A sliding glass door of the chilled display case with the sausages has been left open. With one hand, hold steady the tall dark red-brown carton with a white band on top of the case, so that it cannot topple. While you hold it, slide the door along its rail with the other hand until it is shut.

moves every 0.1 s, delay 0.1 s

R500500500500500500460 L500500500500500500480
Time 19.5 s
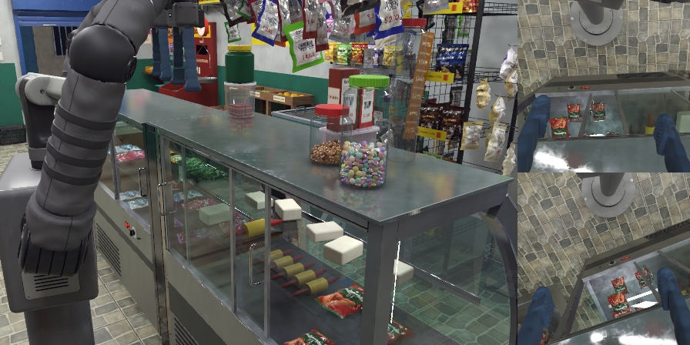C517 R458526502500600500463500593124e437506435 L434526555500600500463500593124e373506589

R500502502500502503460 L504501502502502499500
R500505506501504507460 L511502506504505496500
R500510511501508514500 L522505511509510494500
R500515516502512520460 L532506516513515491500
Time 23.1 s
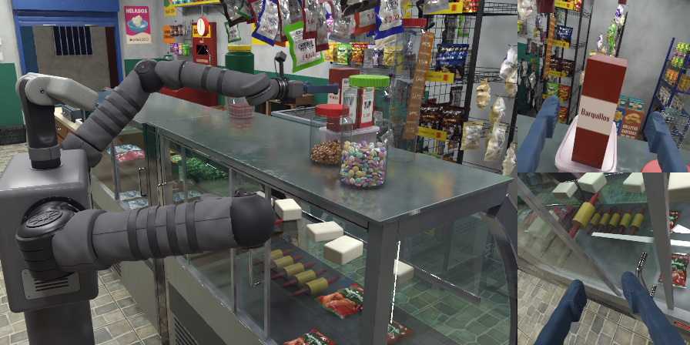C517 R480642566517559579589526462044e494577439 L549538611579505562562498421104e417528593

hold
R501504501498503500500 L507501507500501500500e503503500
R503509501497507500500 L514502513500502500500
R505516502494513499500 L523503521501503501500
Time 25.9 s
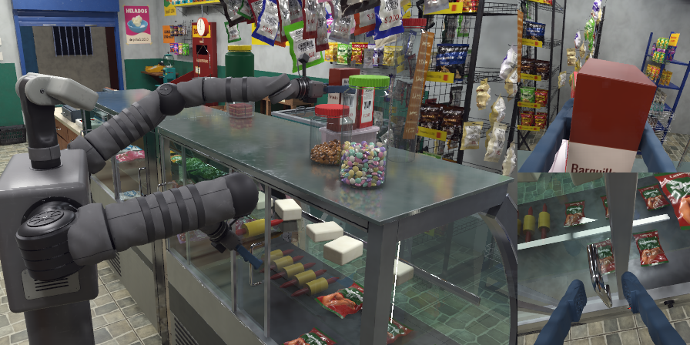C517 R494669572557574535553500415044e486581481 L570540628587504548548500413058e430546597

hold
L500500500500500500504
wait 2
R500500500500500500460
R500500500500500500460
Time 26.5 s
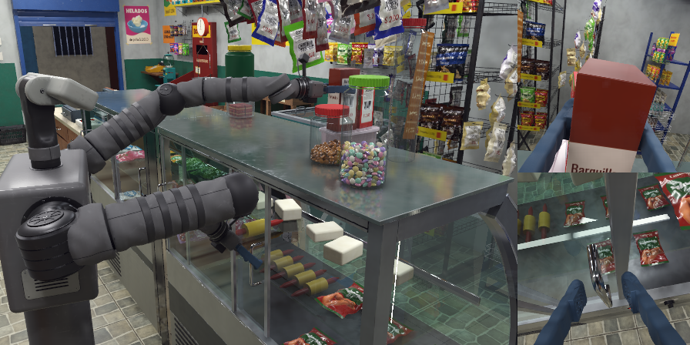C517 R494669572557574535553500415044e486581481 L570540628587504548548500413058e430546597

R500500500500500500460
hold
hold
R500500500500500500474
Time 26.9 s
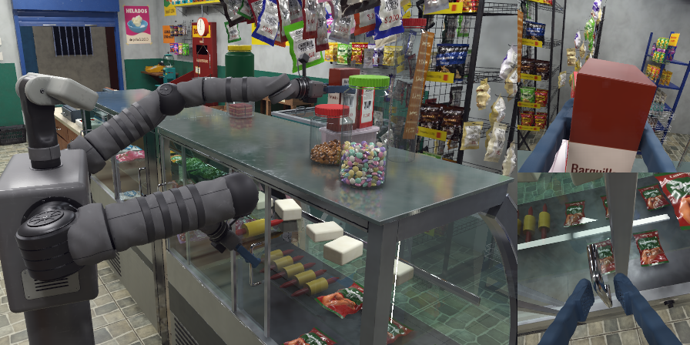C517 R494669572557574535553500415013e486581481 L570540628587504548548500413058e430546597

hold
hold
R502500497
R505500492
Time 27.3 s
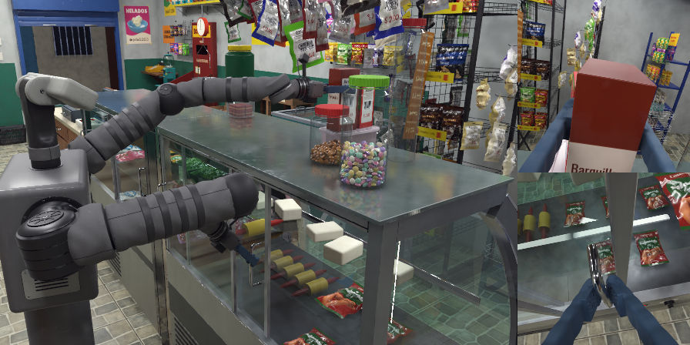C517 R494669572557574536553500415009e486581481 L570540628587504548548500413058e430546597

R511500483
R518500473e509494475
R525500463e512492464
R530500455
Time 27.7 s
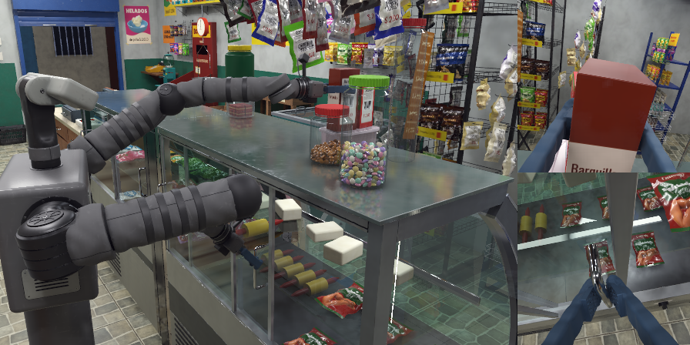C517 R498669566557574536553500415009e488580476 L570540628587504548548500413058e430546597

R534500449
R536500447
R536500447e508496443
R536500446e505495444
